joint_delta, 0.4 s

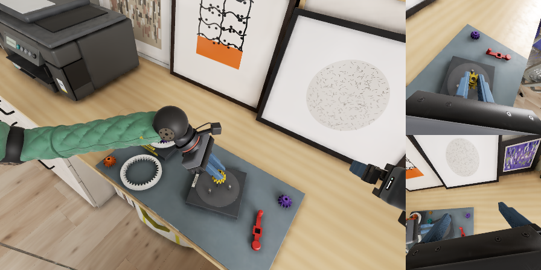R joints 8 79 -17 131 -128 48 38, 663 -407 358, 70 25 -67, 28 -96 -6, 110. L joints 18 20 -46 114 -146 70 -9, 623 -93 112, 31 -57 -76, -88 -47 -1, 19. Torso joints 844. Camera 294 -309 685, 52 44 -73, 68 -74 3

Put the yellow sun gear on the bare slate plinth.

L493500500493494487501492
